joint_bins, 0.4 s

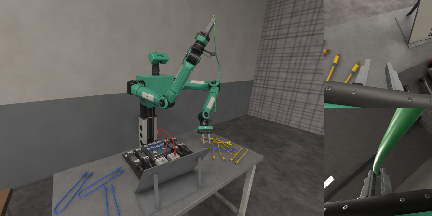R joints 78 -14 -3 71 -61 15 -106, 726 -40 925, 32 30 90, -53 84 -10, 12. L joints 94 26 -124 95 -135 32 -109, 689 64 136, 54 -33 -78, -52 -86 0, 32. Torso joints 790. Base. Camera 1347 -788 706, -79 53 -29, 56 83 1

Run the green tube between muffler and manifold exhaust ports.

128 128 128 128 128 128 128 0 128 128 128 128 128 128 128 74 128 128 128 128
